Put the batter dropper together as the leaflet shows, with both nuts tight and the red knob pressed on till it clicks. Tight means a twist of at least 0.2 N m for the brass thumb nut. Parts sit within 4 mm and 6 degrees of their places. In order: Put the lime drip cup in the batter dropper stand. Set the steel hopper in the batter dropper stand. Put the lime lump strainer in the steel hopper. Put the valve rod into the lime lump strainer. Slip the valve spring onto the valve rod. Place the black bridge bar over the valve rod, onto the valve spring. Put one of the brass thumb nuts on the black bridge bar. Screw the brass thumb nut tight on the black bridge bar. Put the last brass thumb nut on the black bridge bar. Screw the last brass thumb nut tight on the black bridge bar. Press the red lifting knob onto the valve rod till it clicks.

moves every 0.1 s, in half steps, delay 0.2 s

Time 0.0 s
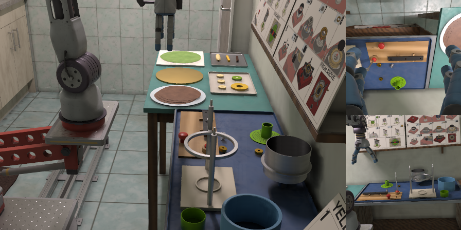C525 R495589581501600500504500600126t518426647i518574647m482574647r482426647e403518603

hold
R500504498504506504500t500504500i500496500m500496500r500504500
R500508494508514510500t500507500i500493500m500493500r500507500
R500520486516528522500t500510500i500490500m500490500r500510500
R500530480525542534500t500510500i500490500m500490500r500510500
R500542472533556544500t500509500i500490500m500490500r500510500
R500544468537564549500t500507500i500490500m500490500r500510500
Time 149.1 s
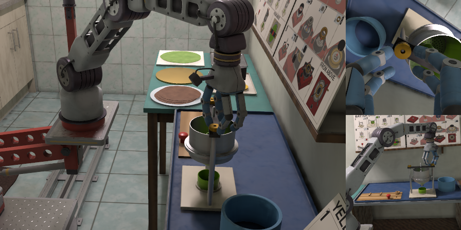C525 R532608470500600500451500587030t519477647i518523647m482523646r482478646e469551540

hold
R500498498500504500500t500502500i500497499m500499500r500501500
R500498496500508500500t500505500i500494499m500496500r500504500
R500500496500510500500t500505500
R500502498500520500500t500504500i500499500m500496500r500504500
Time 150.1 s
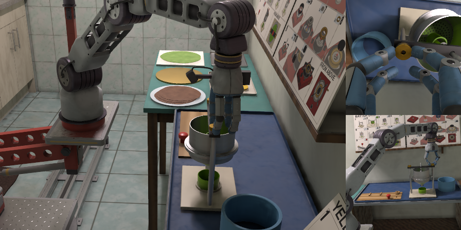C525 R532608466501600500524500597019t519482646i518518646m482509643r482491642e470554538

R488500484500624502500r500506498
R486500488500624502500t500513495i500483494m500496499r500505499
R484498492500624500500t500512496i500484494m500497499r500503499
R482498496500624500500t500511496i500485495m500498499r500502499
R482500500500624500500t500510497i500487496m500499500r500501500
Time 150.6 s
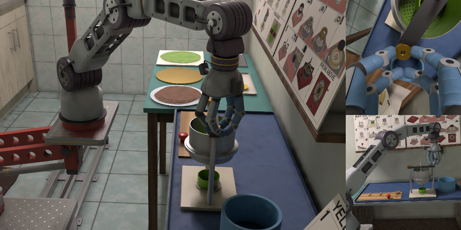C525 R529608463501600500595499532019t519483646i518517646m482506642r482494642e469555536

R482500502500622500500t500509497i500489497m500501501r500499501
R484500506500622500500t500508497i500491497m500502501r500498501
R486500512500624502500t500507497i500492497m500503501r500497501
R488500514500624502500t500506498i500495498m500504501r500495501
R492500518500624500500i500495499m500505502r500495502
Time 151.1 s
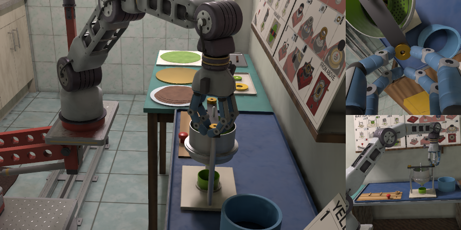C525 R524608464500600500570500429019t518482647i518517646m482508643r482492643e466550538

R496500518500624500500t500507498i500493498m500501501r500499501
R500500520500624500500t500510497i500490497m500497499r500503499
R504500518500624500500
R508500518500624500500t501508497m500498499r500502499
R512500514500622500500t501506497i499492497m500502500r500499500
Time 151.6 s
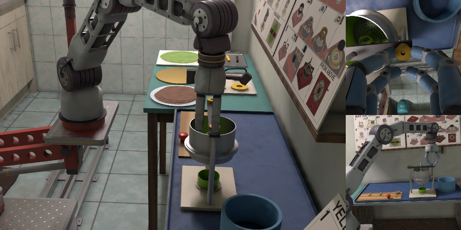C525 R523608469501600500467500406019t518483647i518518647m482509644r482490644e464546542

R514500512500622500500t501505498i499493498m500504501r500496501
R518500510500624500500i499494498
R520500506500624502500t500507498i499491497m500500501r500499500
R520500500500624502500t500510497i499487495m500495498r500505498
R518500496500624500500t500510496i499484494m500493497r500507497
